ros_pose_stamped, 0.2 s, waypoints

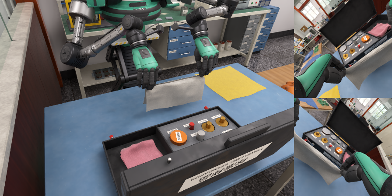R 494 -117 158, 4 -1 -100, 100 4 4, 0, tips 12 46 121, 18 56 126, 2 56 125, -13 48 122, -28 50 109. L 498 108 159, 6 -1 -100, -100 6 -6, 0, tips 14 -49 121, 17 -59 126, 3 -52 124, -12 -50 122, -28 -51 109. Base. Camera 1025 -368 546, -72 33 -61, 41 91 1
right_pose: {position: {x: 0.4944, y: -0.1167, z: 0.1578}, orientation: {x: 0.692, y: 0.722, z: 0.011, w: 0.017}}
right_gripper: {position: 0.0000}
right_thumb: {thumb_x: 0.0118, thumb_y: 0.0464, thumb_z: 0.1215}
right_index: {index_x: 0.0182, index_y: 0.0557, index_z: 0.1259}
right_middle: {middle_x: 0.0025, middle_y: 0.0564, middle_z: 0.1255}
right_ring: {ring_x: -0.0128, ring_y: 0.0485, ring_z: 0.1219}
right_little: {little_x: -0.0278, little_y: 0.0503, little_z: 0.1094}
left_pose: {position: {x: 0.4976, y: 0.1084, z: 0.1589}, orientation: {x: -0.685, y: 0.728, z: -0.023, w: 0.018}}
left_gripper: {position: 0.0000}
left_thumb: {thumb_x: 0.0144, thumb_y: -0.0489, thumb_z: 0.1209}
left_index: {index_x: 0.0175, index_y: -0.0589, index_z: 0.1262}
left_middle: {middle_x: 0.0032, middle_y: -0.0523, middle_z: 0.1243}
left_ring: {ring_x: -0.0122, ring_y: -0.0496, ring_z: 0.1216}
left_little: {little_x: -0.0279, little_y: -0.0512, little_z: 0.1094}
base: {forward: 0.0000, left: 0.0000, turn_left: 0.000}

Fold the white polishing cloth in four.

right_pose: {position: {x: 0.5016, y: -0.0968, z: 0.1586}, orientation: {x: 0.691, y: 0.722, z: 0.011, w: 0.019}}
right_thumb: {thumb_x: 0.0189, thumb_y: 0.0709, thumb_z: 0.1085}
right_index: {index_x: 0.0199, index_y: 0.0359, index_z: 0.1173}
right_middle: {middle_x: 0.0042, middle_y: 0.0469, middle_z: 0.1213}
right_ring: {ring_x: -0.0128, ring_y: 0.0502, ring_z: 0.1219}
right_little: {little_x: -0.0277, little_y: 0.0503, little_z: 0.1094}
left_pose: {position: {x: 0.5048, y: 0.1282, z: 0.1551}, orientation: {x: -0.685, y: 0.728, z: -0.022, w: 0.019}}
left_thumb: {thumb_x: 0.0189, thumb_y: -0.0706, thumb_z: 0.1090}
left_index: {index_x: 0.0193, index_y: -0.0377, index_z: 0.1177}
left_middle: {middle_x: 0.0043, middle_y: -0.0457, middle_z: 0.1211}
left_ring: {ring_x: -0.0122, ring_y: -0.0495, ring_z: 0.1216}
left_little: {little_x: -0.0278, little_y: -0.0511, little_z: 0.1094}
base: {forward: 0.0006, left: -0.0004, turn_left: 0.000}
